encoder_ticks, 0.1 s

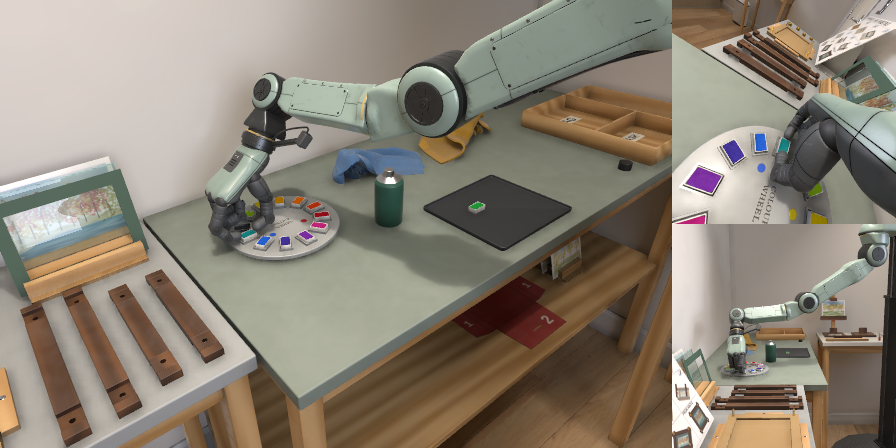R joints 0 51 35 36 -83 -78, 745 122 17, -10 -1 -99, 24 97 -3, 12, tips 22 34 129, 23 77 131, 8 52 81, -13 50 72. Torso joints 622. Base. Camera 84 601 530, 57 -63 -53, -76 -65 -5
2048,2627,2446,2452,1105,1164,12,22,34,129,23,77,131,8,52,81,-13,50,72,622,0,0,2048

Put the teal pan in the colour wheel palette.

2048,2626,2450,2452,1103,1166,14,22,32,129,23,79,131,8,52,81,-13,50,72,622,0,0,2048
